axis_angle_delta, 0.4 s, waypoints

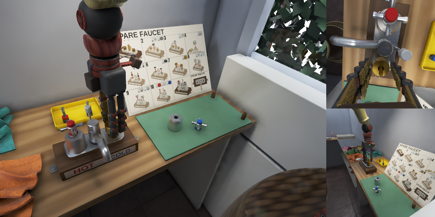R 476 289 966, 0 0 -100, 85 52 0, 46. Camera 57 256 1350, 76 -20 -62, -19 -98 9

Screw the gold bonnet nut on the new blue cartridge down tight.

position: 0.0 -0.1 0.0; rotation: -0.01 -0.01 1.00 45.6; gripper: 3.2
